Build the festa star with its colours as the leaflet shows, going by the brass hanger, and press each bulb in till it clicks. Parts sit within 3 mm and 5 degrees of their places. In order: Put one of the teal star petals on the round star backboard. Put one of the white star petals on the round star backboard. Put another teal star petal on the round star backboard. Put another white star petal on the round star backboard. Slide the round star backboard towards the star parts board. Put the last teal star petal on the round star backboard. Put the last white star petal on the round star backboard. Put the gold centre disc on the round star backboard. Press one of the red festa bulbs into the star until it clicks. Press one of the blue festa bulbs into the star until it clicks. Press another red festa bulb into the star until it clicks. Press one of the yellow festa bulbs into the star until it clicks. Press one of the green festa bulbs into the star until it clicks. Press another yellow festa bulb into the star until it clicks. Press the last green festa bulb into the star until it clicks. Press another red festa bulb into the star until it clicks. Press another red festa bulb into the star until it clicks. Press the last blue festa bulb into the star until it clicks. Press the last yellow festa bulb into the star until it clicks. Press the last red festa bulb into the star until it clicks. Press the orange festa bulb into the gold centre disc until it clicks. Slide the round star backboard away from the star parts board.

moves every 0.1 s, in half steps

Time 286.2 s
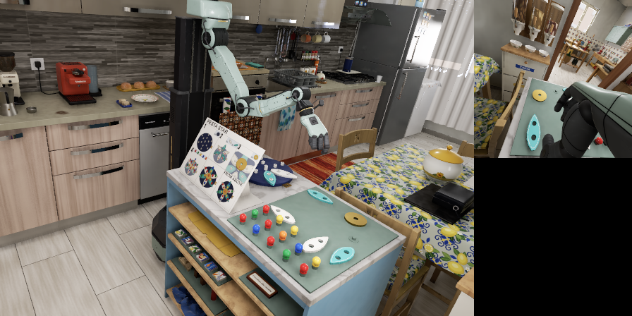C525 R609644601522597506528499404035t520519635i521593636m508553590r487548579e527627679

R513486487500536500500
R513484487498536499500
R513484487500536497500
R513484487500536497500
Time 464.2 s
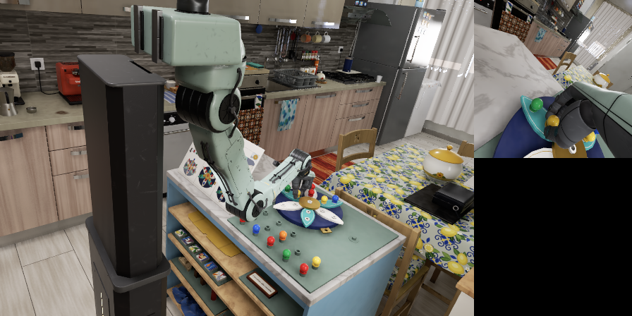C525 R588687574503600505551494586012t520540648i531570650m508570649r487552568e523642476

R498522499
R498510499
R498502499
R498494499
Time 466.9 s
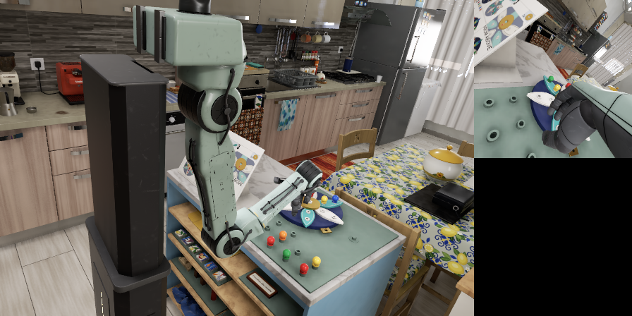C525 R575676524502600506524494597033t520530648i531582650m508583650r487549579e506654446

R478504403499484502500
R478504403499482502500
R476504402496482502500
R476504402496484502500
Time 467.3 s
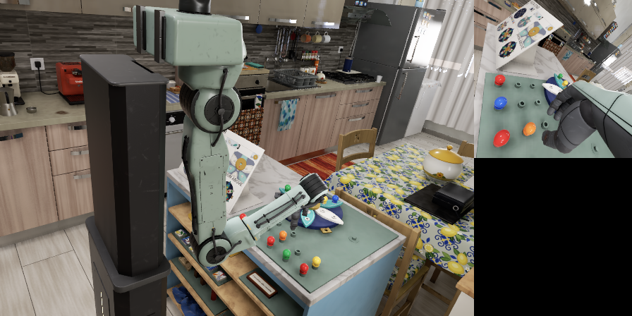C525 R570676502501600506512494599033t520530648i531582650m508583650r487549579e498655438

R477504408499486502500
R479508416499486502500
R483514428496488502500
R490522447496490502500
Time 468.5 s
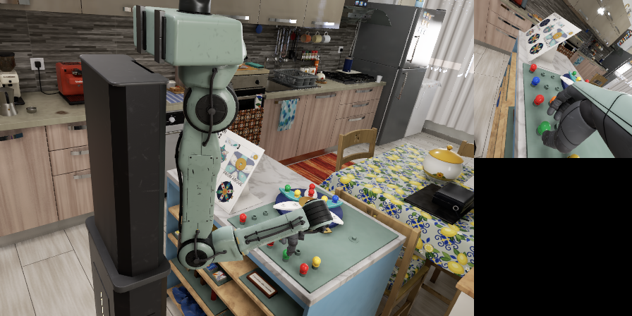C525 R565683479500600505498495600033t520530648i531582650m508583650r487549579e490656435

R500514500
R501526498
R501534498
R500534500
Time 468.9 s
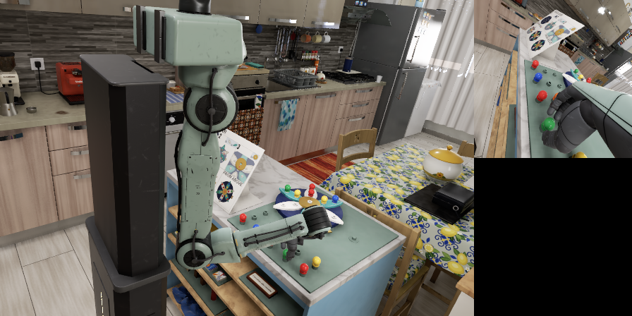C525 R565689479499600505498495600033t520530648i531582650m508583650r487549579e489656435

R500524500
R500514500
hold
hold
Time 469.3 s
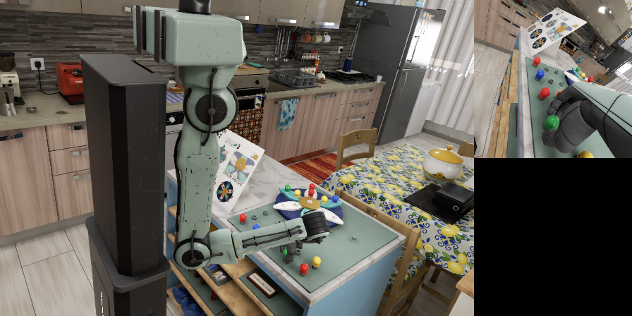C525 R565692479500600505498495600033t520530648i531582650m508583650r487549579e487656435

R500500500
hold
Ri500499500m500498500
Rt500504500i500496500m500495499
Rm500495499
Ri500496500m500495500
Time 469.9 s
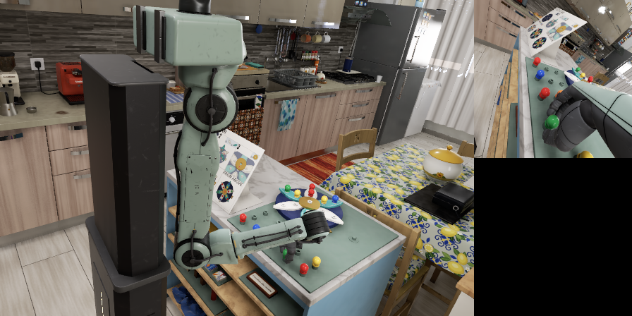C525 R565692479500600505498495600026t520533648i531579650m508578649r487549579e487656435

Rt500503500i500496500m500496500
Rt500503500i500496500m500496500
Rt500503500i500496500m500496500
Rt500503500i500496500m500496500
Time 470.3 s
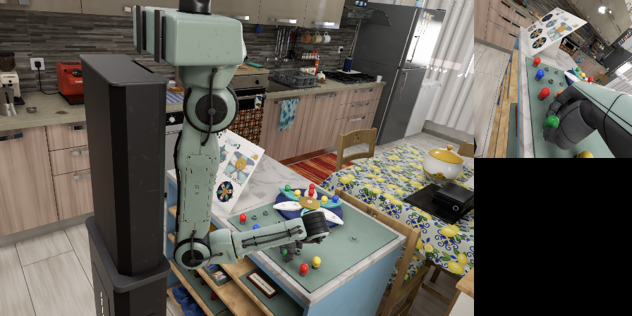C525 R565692479500600505498495600018t520537648i531574650m508573650r487549579e487656435

Rt500503500i500496500m500496500
Rt499500500i500495500m500495500
Rt500503499i499499499m500499499
Rt501510497i499497498m500497498r500500498
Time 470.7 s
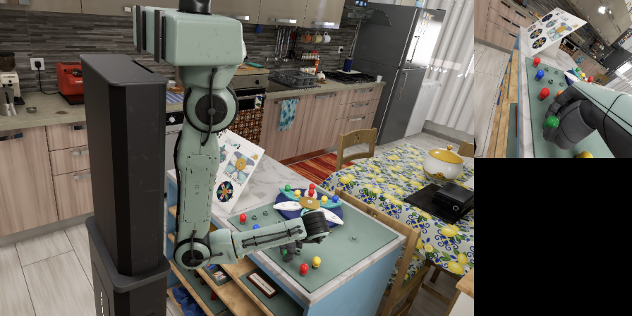C525 R565692479500600505498495600016t520537648i531572650m508571650r487549579e487656435

Rt502517495i498494498m500495497r500500496
Rt501517495i499492498m500493497
R500498500r500500497
R500490500i499491497m499492497r500500497
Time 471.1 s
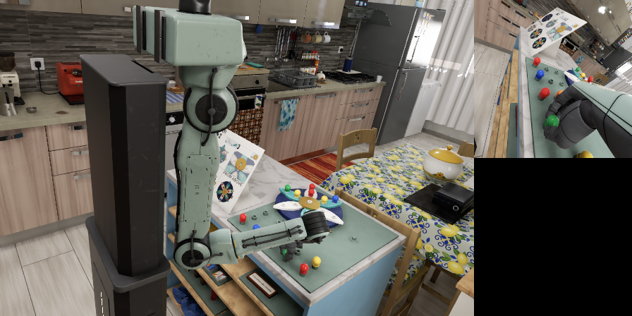C525 R565692479500600505498495600013t520540648i531572650m508571649r487549575e487656435

R500482500r500500497
R500474500r500501497
R500468500r500501497
R503458502
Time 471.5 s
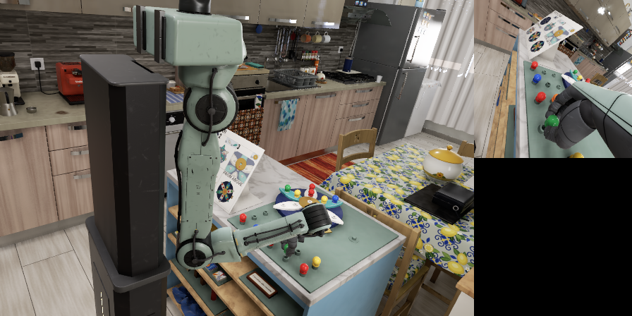C525 R565685479500600505499495600012t520539648i531571650m508570649r487550571e489656435

R506450509500504500500r500501497
R523450527500512500500
R542456545500520500500
R555470558502528501500r500501499
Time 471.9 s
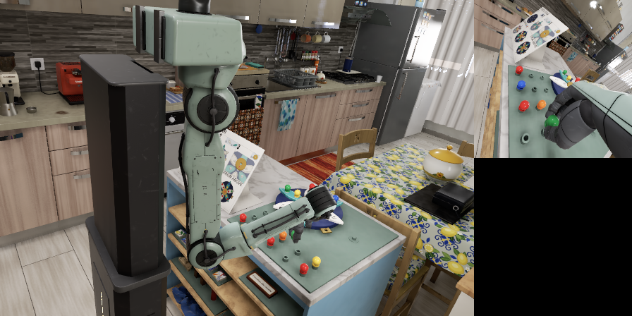C525 R572675486501600504510495599012t520539648i531571650m508570649r487550568e496656436

R563482568502532501500
R565492572500532500500
R565496572501532498500
R566500571501532498500
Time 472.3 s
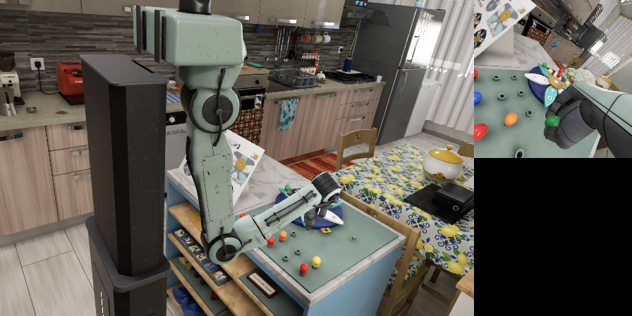C525 R586673502501600504534496594012t520539648i531571650m508570649r487551568e506654441

R566500571502534497500
R566500571502534497500
R565500572501532498500
R566500573501534498500
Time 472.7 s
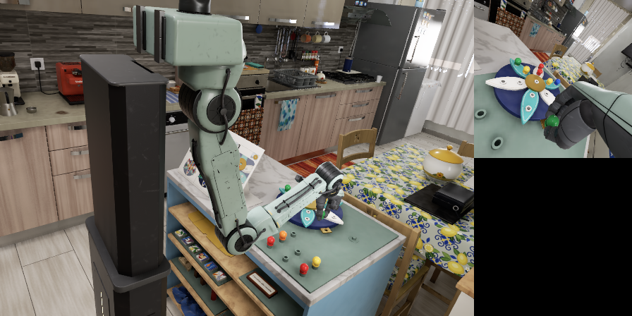C525 R601673518501600504557496582012t520539648i531571650m508570649r487551568e516652449

R568502572501534496500
R566502571501532496500
R563504568502532497500
R557510562501528498500
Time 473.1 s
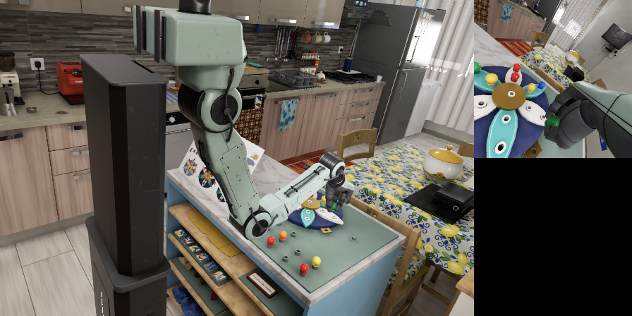C525 R615674534503600503575496566012t520539648i531571650m508570649r487551568e527647460

R548520551499524497500
R531530533501516496500
R516538516502508497500
R505532503501504498500
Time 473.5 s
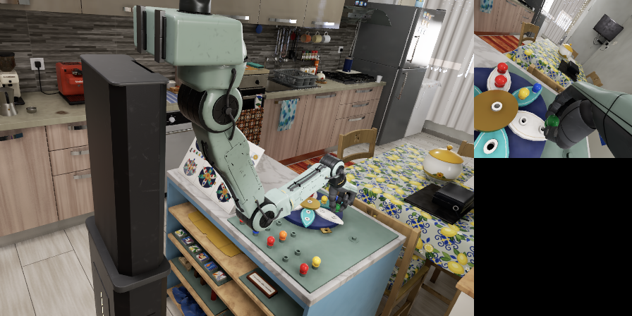C525 R621680540504600503582495558012t520539648i531571650m508570649r487551568e531643466

R501524498
hold
hold
hold
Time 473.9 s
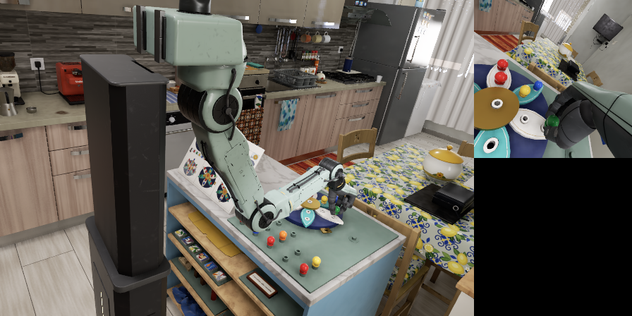C525 R621683540504600503582495557012t520539648i531571650m508570649r487551568e530643466

R498504499
R498508499
R498508499
R500506500
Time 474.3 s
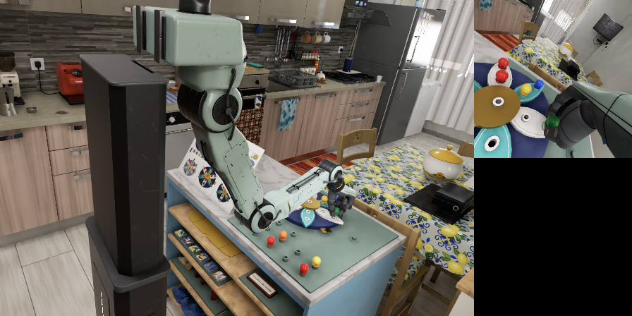C525 R621684540504600503582495557012t520539648i531571650m508570649r487551568e530644465

R500506500
R500508500
hold
hold
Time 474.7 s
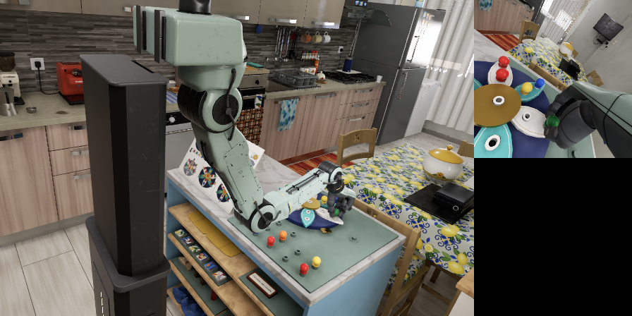C525 R621685540504600503582495557012t520539648i531571650m508570649r487551568e530644465

hold
R500508500
R500516500
R500522500
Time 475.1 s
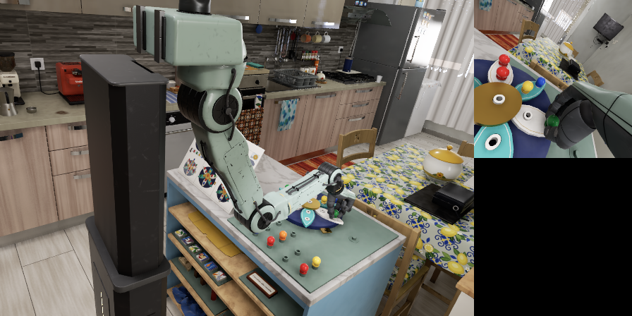C525 R621687540504600503582495557012t520539648i531571650m508569649r487551568e530644465

R498526499
R498530499
R498534499
R500534500t501514496i498494498m500495498
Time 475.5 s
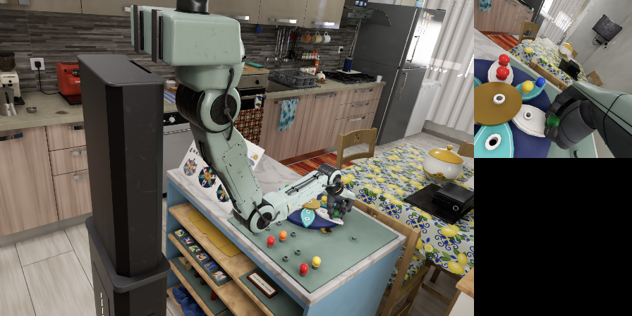C525 R621687540505600504582494557012t520540648i531571649m507569649r487551568e530644465

R500532500
R498522499
R498510499t501510498i499495499m500496499
R500500500t501509498m500496499r500500501
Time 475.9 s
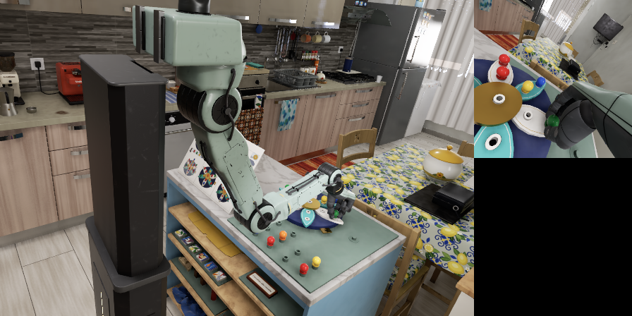C525 R621687540504600503582495557013t519539648i531572650m508570649r487551568e530644465

R498494499
R498494499t501511497m500496498r500499502
hold
Rt501512496i499493497m500494497
hold
Rt501510497i499494498m500495498r500501499
R500496500t500503499i499498500m500498499r500500499
R500498500t500499500i500501500m500501500r500499500
